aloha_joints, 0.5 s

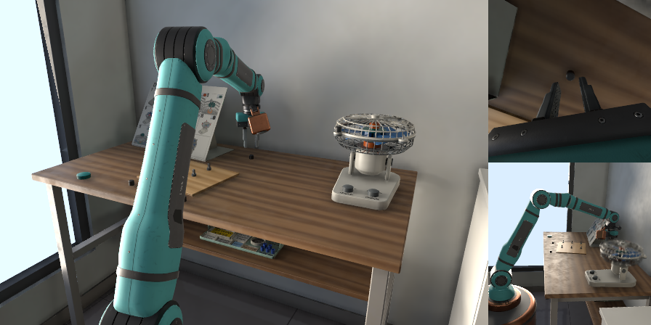R joints 9 22 86 0 72 156, 858 -122 60, 0 0 -100, 27 -96 0, 32. Base. Camera -497 -293 441, 94 14 -32, 14 -99 0
[0.151, 0.388, 1.493, -0.004, 1.255, 2.723, 0.29, 0.000, 0.000, 0.000]

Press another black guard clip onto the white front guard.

[0.153, 0.400, 1.513, -0.004, 1.227, 2.726, 0.29, 0.000, 0.000, 0.000]
